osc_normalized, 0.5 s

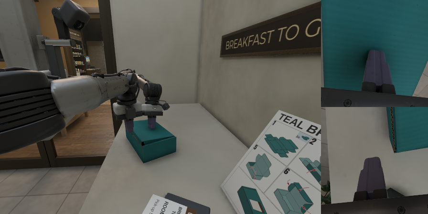R 407 -231 160, 0 0 -100, 96 28 0, 0. L 509 -109 104, -10 -31 -95, -94 -29 19, 0. Base. Camera 428 -761 408, 18 94 -30, 98 -20 -2

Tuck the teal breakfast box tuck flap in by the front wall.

[0.000, 0.000, 0.000, 0.000, 0.000, 0.000, 1.00, -0.019, -0.005, -0.065, 0.063, -0.212, -0.002, 1.00, 0.000, 0.000, 0.000]
